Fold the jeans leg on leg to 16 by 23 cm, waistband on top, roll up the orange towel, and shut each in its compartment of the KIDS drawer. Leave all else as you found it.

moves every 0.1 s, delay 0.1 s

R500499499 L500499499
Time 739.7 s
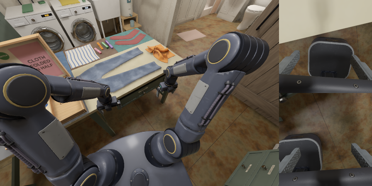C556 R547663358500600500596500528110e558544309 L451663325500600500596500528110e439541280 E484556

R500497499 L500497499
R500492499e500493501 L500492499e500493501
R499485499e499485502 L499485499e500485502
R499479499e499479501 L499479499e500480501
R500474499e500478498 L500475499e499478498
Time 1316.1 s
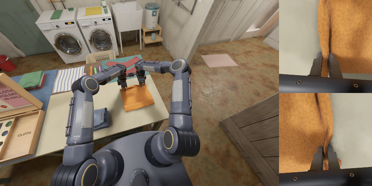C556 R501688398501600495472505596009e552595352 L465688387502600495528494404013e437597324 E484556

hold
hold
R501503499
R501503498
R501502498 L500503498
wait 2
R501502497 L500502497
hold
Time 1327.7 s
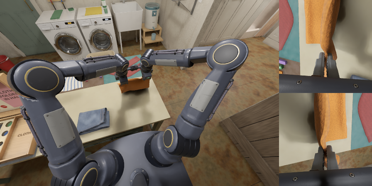C556 R506644379492596526473472592005e568555321 L471644369492596526527527408004e434553296 E484556

R507524473498500499500 L507523473498500499500
R507524473498500499500 L507524473497500499500
R507523473497500499500 L507523472497500499500
R507523473497500499500 L508523472497500499500
R508523473497500499500 L508523473497500499500
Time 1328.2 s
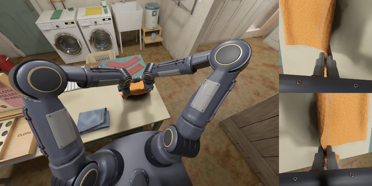C556 R510657366493597522473477593005e570555320 L475657355493597522527523407004e436552296 E484556

R507523472497500499500 L507524473496500499500
R507522473497500499500 L507523473496500499500
R507523473497500499500 L507522473497500499500
R507524473496499499500 L507523472497500499500
R507524472495499499500 L507524472495500498500
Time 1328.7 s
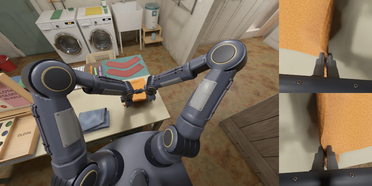C556 R514670352495598517473482594005e568556322 L479670341495598517528518406004e441553298 E484556

R507524472494500498500 L507524472494500498500
R507525472491500497500e499517518 L507525472491500497500
R507524474489500496500e501521520 L507524473488500497500
R505518483489500497500e501519517 L505519482489500497500
R502511493492500497500e500514513 L502511492492500497500
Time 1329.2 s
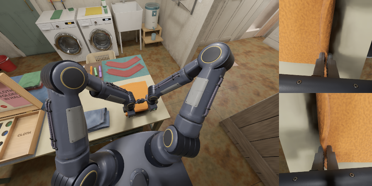C556 R518684337499600503472497596005e567564331 L483683327499600503528504404004e445559305 E484556

R500504497496500498500 L500504497495500498500
hold
hold
hold
L499500499499500500500
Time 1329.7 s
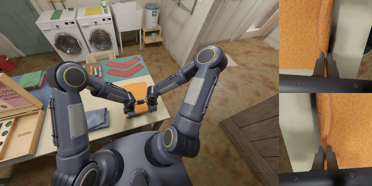C556 R519687336502600496472505596005e567567334 L484686325501600495528495404004e442564308 E484556

hold
L500499499
R500500499500500500516 L500499499500500500517
hold
hold
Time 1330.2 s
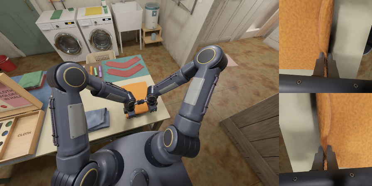C556 R519687336502600496472505596005e567567334 L484686325501600495528495404004e442564308 E484556

hold
hold
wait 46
R499499500 L499499500
L499499501
R499499501499501500500 L499499503
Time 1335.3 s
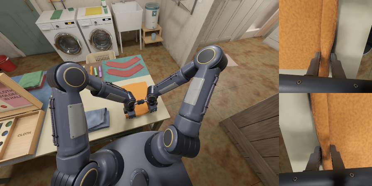C556 R519687336502600496472505596021e567567334 L483686325501600495528495404021e441564309 E484556

R498499502 L499500504500500499500
R498499502 L499500503
R499499501 L499499501
L499499500
hold
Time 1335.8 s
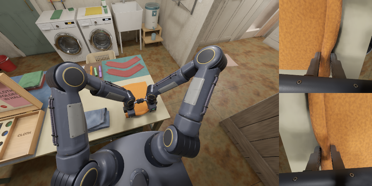C556 R519687337501600495472506596021e567568334 L483686327502600495528494404021e440565309 E484556

hold
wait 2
R499498501501500501515 L500499500502500500515
R498498502502500501500 L499499502503500501500
R498498503504500501500 L499499503504501501500
R498497504504500501500 L498498504504501501500
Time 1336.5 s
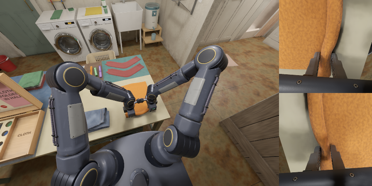C556 R518686338500600496472504596021e568567334 L483686328501600497528497404031e441564309 E484556

R498495505503499501500 L498496504503500501500
R498495504 L498495504
R498496504 L498496504
R498497504 L498497504
R498497504 L498497504
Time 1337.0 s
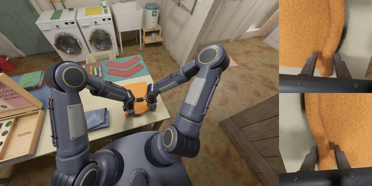C556 R518685340499600500472500596036e568566332 L482685330500600501528501404036e442563307 E484556

R498498504 L498498504
R498498504 L498498505
R498499504 L498499505
R499499504 L498499503
R499499502 L499500501
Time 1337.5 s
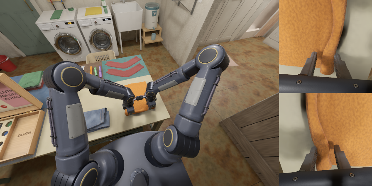C556 R517684343499600500472500596036e568566333 L481684333500600501528501404036e440563308 E484556

R499499501
L499499500
hold
L500499499
hold
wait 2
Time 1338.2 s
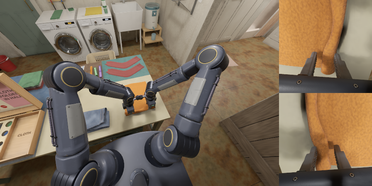C556 R516684344499600500472500596036e568567333 L481684334500600501528501404036e440563308 E484556

R499499500 L499500500
R499499501500501499500 L498500502
R499500503 L498499504
R498500504 L498499504
R498500505 L498500505499500500500
R498499505 L498500505
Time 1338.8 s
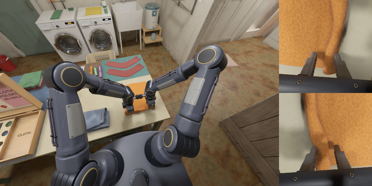C556 R516684346500600500472500596036e567567334 L480684336500600500528500404036e439564308 E484556

R498499505 L498499505
R498499505 L498499505
R498500505 L498500505
R498500505 L498500505
R498499503 L498499504
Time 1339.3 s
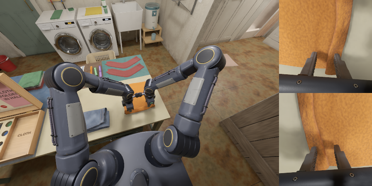C556 R515684349500600500472500596036e567568335 L480684339500600499528500404036e438566310 E484556

R498499502 L498499502
R499499501
hold
hold
R499499501501500500500 L499500501
R498499504 L498500504501499500500
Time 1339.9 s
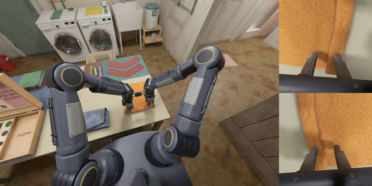C556 R515684350500600500472500596036e567569335 L479684340500600500528500404036e437566310 E484556

R498499505 L498499505
R498499504 L498499504
L499499502
hold
hold
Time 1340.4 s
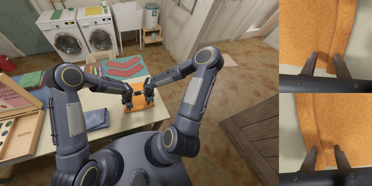C556 R514684353500600500472500596036e566569335 L479684342500600500528500404036e437567310 E484556

hold
R499495499
R500491499
R501490498497499499500
R502492496495499498500
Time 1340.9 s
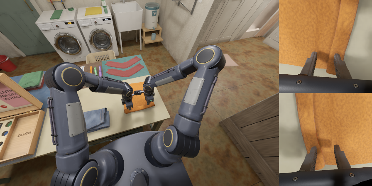C556 R514682353500600500472500596036e567568334 L479684342500600500528500404036e437567310 E484556

R501495497496500499500 L499500499
hold
hold
hold
R500500499500500500540
R500501499500500500540
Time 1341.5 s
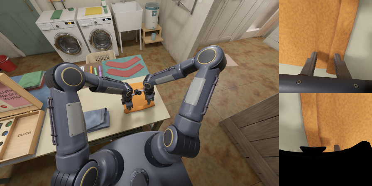C556 R515680352501600495472505596036e568568334 L478684342500600500528500404036e437567310 E484556

R500502498500500500540
R500502498500500500540
R499502498500500500540
R499501499500500500535
hold
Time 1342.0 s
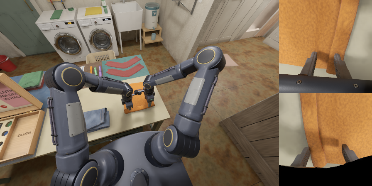C556 R515681352501600495472505596075e567569335 L478684342500600500528500404036e437567310 E484556

R500500499
hold
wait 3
R499500499
R498502499
R497505499
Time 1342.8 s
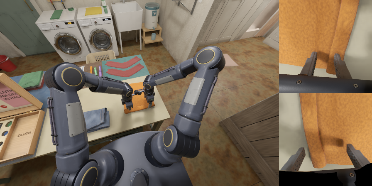C556 R515682352501600495472505596090e567569335 L478684342500600500528500404036e437567310 E484556

R497507499
R497508499
R497508499
R498506499
R500504499
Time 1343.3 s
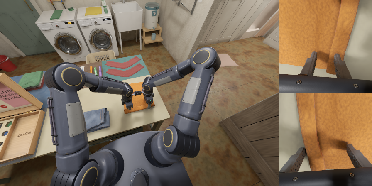C556 R513686352501600495472505596090e565572338 L478684342500600500528500404036e437567310 E484556

hold
R500500499500501499500
hold
R500500499500500500500
hold
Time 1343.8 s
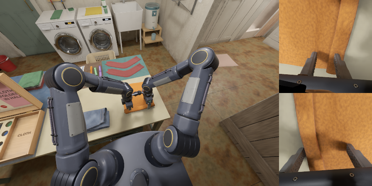C556 R513687352502600495473505596090e565572338 L478684342500600500528500404036e437567310 E484556

hold
L500495499
L500490499
L502489497497501499500
L504491496495501498500
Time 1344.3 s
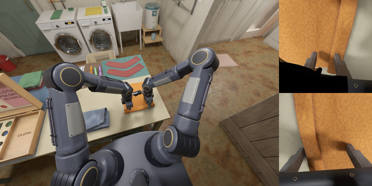C556 R513687352501600495472505596090e565572338 L479682342500600500529500404036e437566309 E484556

L503495497496500499500
hold
L500499499
hold
L499499499500500500540
L499500499500500500540
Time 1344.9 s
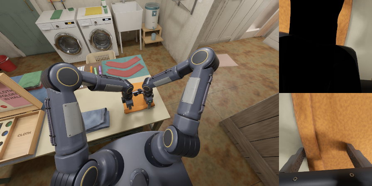C556 R513687352501600495472505596090e565572338 L480680342501600495528495404036e435566310 E484556

L500501499500500500540
L500502499500500500540
L500503499500500499540
L500502499500500499528
L500501499
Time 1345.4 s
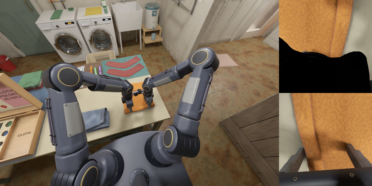C556 R513687352501600495472505596090e565572338 L480681342502600495528494404076e435567310 E484556

hold
hold
hold
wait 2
L500502499
L500504498
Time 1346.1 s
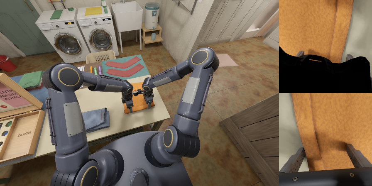C556 R513687352501600495472505596090e565572338 L480681342502600495528494404090e435567310 E484556

L500506498
L499507498
L499508499500500501500
L499508499
L500507499
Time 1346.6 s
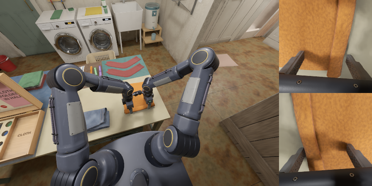C556 R514687352501600495472505596090e565572338 L480685341501600495528494404090e436569312 E484556

L500504499
L500502499
hold
hold
R499499500497500499494 L499500500497500498495
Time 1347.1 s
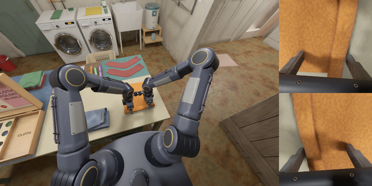C556 R513687352501600495472505596090e565572338 L480687341501600495528495404090e437570313 E484556

R498499500495500498500 L499499501495500497500
R498499500496500498500 L499499501496500498500
hold
R499500499499500500500 L500501499
hold
